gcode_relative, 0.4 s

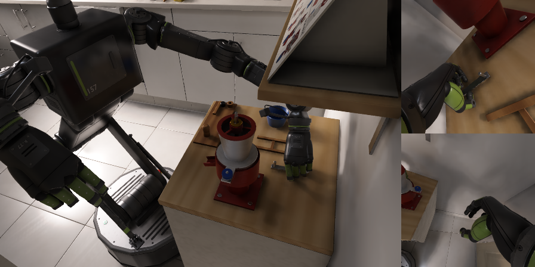R 465 -285 324, -1 18 -98, 100 1 0, 36, tips 15 21 124, 24 72 125, 6 72 125, -10 40 66, -22 39 60. L 659 189 0, 17 2 -98, -31 95 -3, 15, tips 17 -26 107, 17 -68 108, 6 -44 74, -10 -40 66, -22 -39 60. Base. Camera 817 -362 686, -51 53 -68, 78 61 -10

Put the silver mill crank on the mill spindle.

T2 G91 G1 X0.2 Y0.7 Z-0.5 A0.0 B0.0 C0.0 S8.0
T2 M100 (thumb) 0.0 -4.9 0.0
T2 M100 (index) 0.9 5.4 0.7
